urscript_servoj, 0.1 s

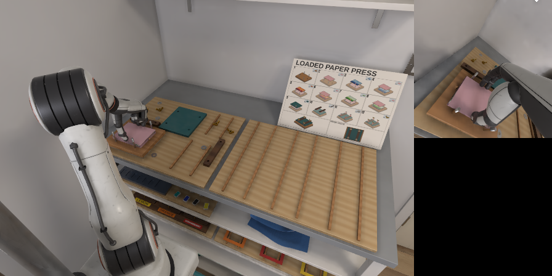R joints -49 9 113 -58 48 68, 501 369 73, 1 0 -100, 100 -2 1, 83, tips 20 14 177, 34 116 178, 9 120 178, -15 61 79, -31 60 72. Torso joints 444. Base. Camera -103 -316 742, 66 36 -66, 44 -90 -5
servoj([-0.8546, 0.1540, 1.9748, -1.0097, 0.8357, 1.1853])
rq_move(100)
set_thumb([0.020, 0.014, 0.177])
set_index([0.034, 0.116, 0.178])
set_middle([0.009, 0.120, 0.178])
set_ring([-0.015, 0.061, 0.079])
set_little([-0.031, 0.060, 0.072])
set_torso([0.444])
set_base([0.000, 0.000, 0.0000])

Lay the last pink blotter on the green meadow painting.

servoj([-0.8546, 0.1531, 1.9746, -1.0099, 0.8363, 1.1854])
rq_move(128)
set_thumb([0.022, 0.026, 0.176])
set_index([0.033, 0.113, 0.178])
set_middle([0.009, 0.115, 0.178])
set_ring([-0.015, 0.060, 0.083])
set_little([-0.030, 0.058, 0.075])
set_base([0.000, 0.000, 0.0001])
